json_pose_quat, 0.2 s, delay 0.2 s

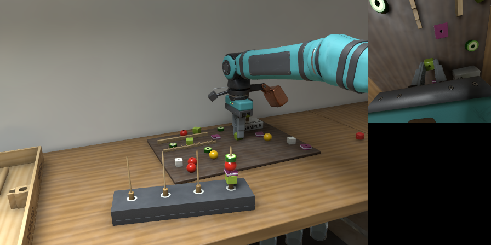R 816 269 33, 0 0 -100, 97 25 0, 22. Base. Camera -182 475 419, 95 -3 -32, -4 -100 -5
{"arm": {"position": [0.816, 0.269, 0.033], "rotation": [0.002, 0.614, 0.789, -0.001], "gripper": 0.022}, "base": [0.000, 0.000, 0.000]}

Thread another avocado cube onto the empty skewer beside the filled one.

{"arm": {"position": [0.808, 0.273, 0.060], "rotation": [0.001, 0.600, 0.800, 0.000], "gripper": 0.019}}
